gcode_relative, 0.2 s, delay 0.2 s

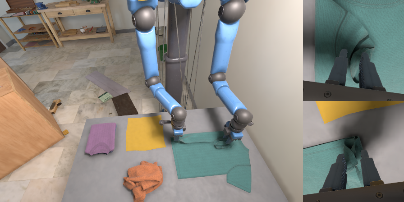R 428 -86 852, 0 0 -100, -100 5 0, 28. L 476 211 848, 0 0 -100, 100 0 0, 24. Base. Camera 847 -215 1643, -68 0 -73, 7 100 -6

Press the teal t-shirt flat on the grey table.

T1 G91 G1 X-0.6 Y0.7 Z-9.9
T2 G91 G1 X0.3 Y0.3 Z-11.7
